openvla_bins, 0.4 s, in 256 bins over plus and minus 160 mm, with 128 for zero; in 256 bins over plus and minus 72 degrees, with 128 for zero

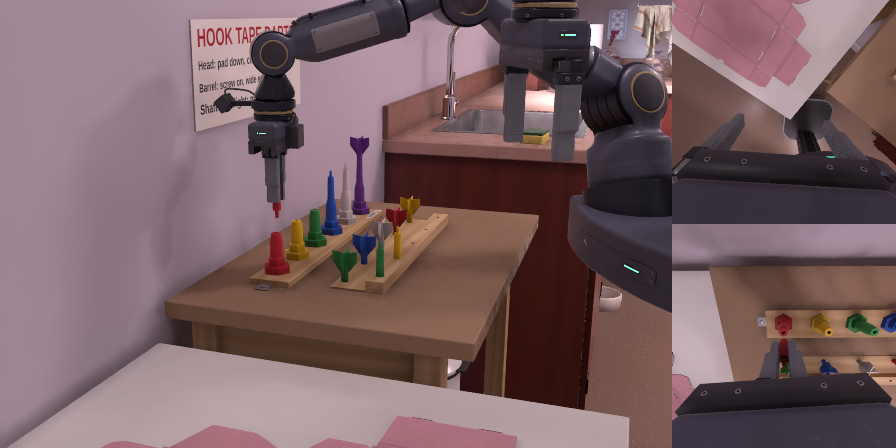R -97 -49 1281, 1 97 26, 27 -25 93, 11. L 208 -88 819, 1 97 26, -18 -25 95, 110. Camera 1266, 0 -97 -26

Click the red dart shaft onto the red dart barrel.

127 134 129 128 128 128 1 128 128 128 128 128 128 255
